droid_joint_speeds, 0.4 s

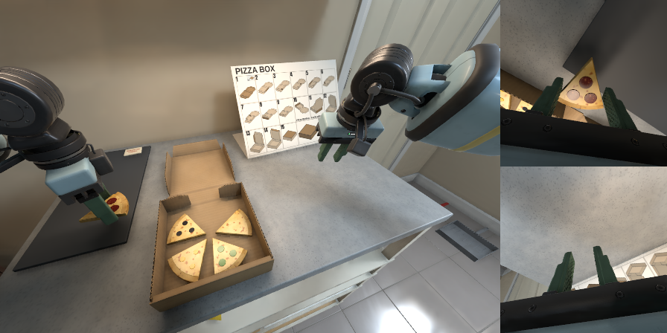R joints 133 37 -84 96 -95 92 -122, 593 -182 104, 31 1 -95, -1 100 1, 30. L joints 128 64 -77 120 102 -105 11, 429 304 81, 0 0 -100, 73 68 0, 61. Torso joints 329. Base. Head 3 39. Camera 225 4 360, 78 4 -63, 5 -100 0

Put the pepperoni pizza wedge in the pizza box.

[-0.01, 0.00, 0.00, 0.00, 0.00, 0.00, 0.00, 0.73, 0.05, -0.42, -0.08, -0.06, 0.01, 0.08, 1.10, 0.50, 0.002, 0.000, 0.000, 0.000, 0.00, 0.00]
